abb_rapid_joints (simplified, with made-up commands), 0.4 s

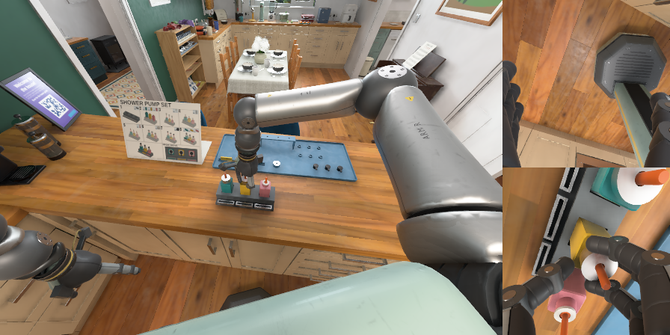R joints 102 24 -108 101 -73 4 159, 528 -84 1059, 8 2 -100, 99 15 8, 40, tips 0 -21 144, 23 9 142, 0 37 148, -23 4 140. L joints 125 85 -134 143 -82 -6 -124, 298 362 1038, 0 0 -100, 0 -100 0, 126, tips 0 76 145, 23 -74 147, 0 -74 147, -23 -74 147. Torso joints 864. Base. Camera 131 -15 1589, 65 -15 -75, -22 -98 0
T_ROB_R: MoveAbsJ [101.6,23.5,-107.7,101.4,-72.9,3.7,158.7], v10, fine, tool0;
T_ROB_R: g_MoveTo 40.0;
T_ROB_R: Set_thumb [0.0,-21.1,143.6];
T_ROB_R: Set_index [23.0,9.1,141.8];
T_ROB_R: Set_middle [0.0,36.6,148.1];
T_ROB_R: Set_ring [-23.0,4.0,139.8];
T_ROB_L: MoveAbsJ [125.1,85.3,-134.2,143.1,-82.3,-6.0,-123.7], v10, fine, tool0;
T_ROB_L: g_MoveTo 126.1;
T_ROB_L: Set_thumb [0.0,75.7,144.9];
T_ROB_L: Set_index [23.0,-74.1,146.5];
T_ROB_L: Set_middle [0.0,-74.1,146.5];
T_ROB_L: Set_ring [-23.0,-74.1,146.5];
Set_torso [864.5];
Set_base [0.0,0.0,0.0];

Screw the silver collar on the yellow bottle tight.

T_ROB_R: MoveAbsJ [101.5,23.2,-107.8,100.4,-72.8,3.9,158.2], v20, fine, tool0;
T_ROB_R: g_MoveTo 57.3;
T_ROB_R: Set_thumb [0.0,-33.1,144.6];
T_ROB_R: Set_index [23.0,50.0,145.3];
T_ROB_R: Set_middle [0.0,41.3,145.0];
T_ROB_R: Set_ring [-23.0,52.4,145.4];
T_ROB_L: MoveAbsJ [124.9,84.9,-134.3,142.4,-81.9,-5.8,-124.0], v10, fine, tool0;
Set_base [-0.1,-0.1,0.0];
